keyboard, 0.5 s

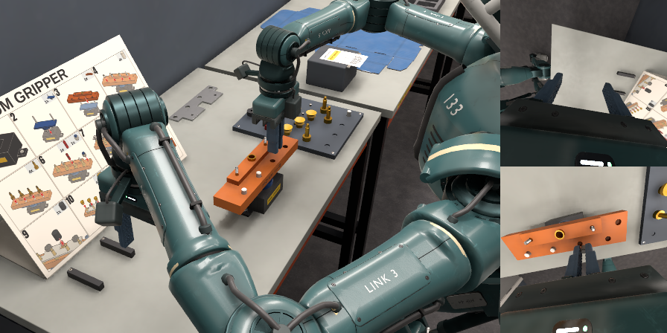R 50 595 869, 1 100 0, 46 0 89, 9. L -136 527 518, -2 100 -1, -88 -1 48, 76. Base. Camera 699, 0 60 80, 100 0 0

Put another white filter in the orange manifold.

R> a4 f7 s5 x3
